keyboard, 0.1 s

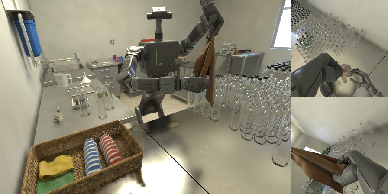R 273 212 764, 48 -2 88, 86 20 -46, 30, tips 15 25 124, 21 69 125, 4 70 125, -12 68 121, -28 70 109. L 321 21 813, -35 86 -36, -90 -42 -14, 0, tips 14 -46 124, 21 -53 126, 3 -47 125, -13 -47 121, -28 -49 110. Base. Camera 604, -2 38 93, 100 4 0

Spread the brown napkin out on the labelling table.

R> r1 x4 index 0 -1 -1 middle 0 -1 0
